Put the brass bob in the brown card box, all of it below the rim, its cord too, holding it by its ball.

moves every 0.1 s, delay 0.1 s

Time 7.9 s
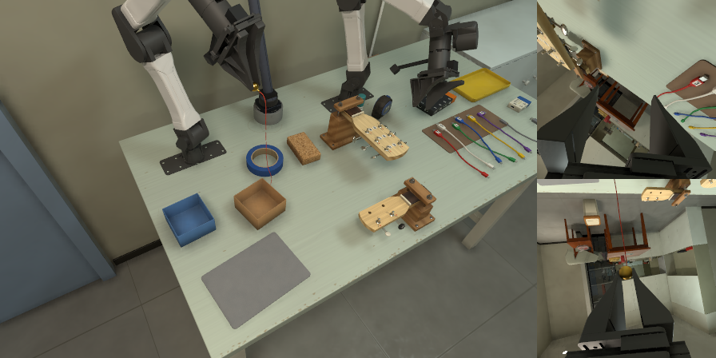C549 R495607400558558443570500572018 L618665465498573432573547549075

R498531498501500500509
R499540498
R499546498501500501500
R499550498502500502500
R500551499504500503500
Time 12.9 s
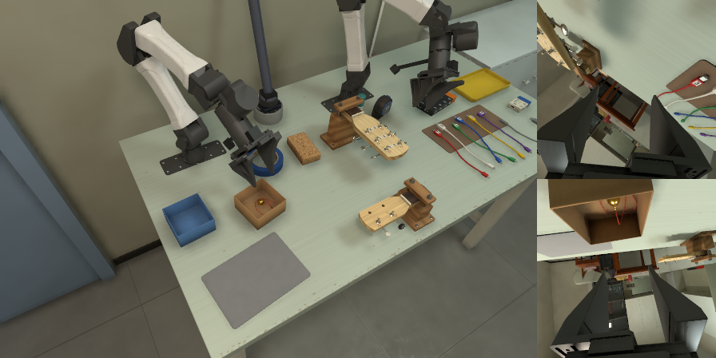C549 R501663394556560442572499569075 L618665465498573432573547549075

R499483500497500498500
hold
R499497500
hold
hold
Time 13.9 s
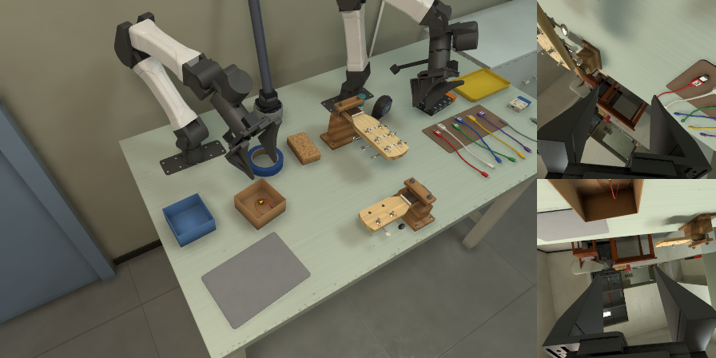C549 R501659394557557441572499569075 L618665465498573432573547549075

hold
hold
hold
hold
hold
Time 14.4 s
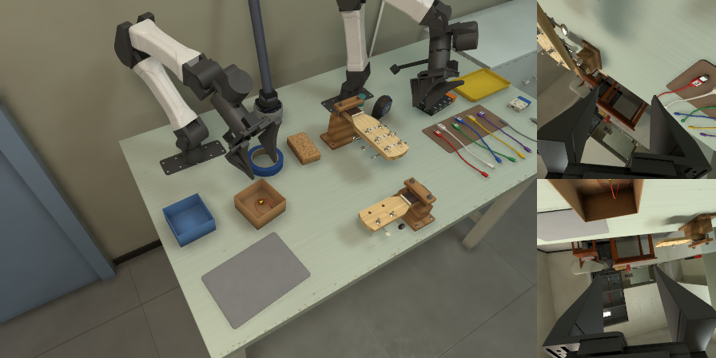C549 R501659394557557441572499569075 L618665465498573432573547549075

done
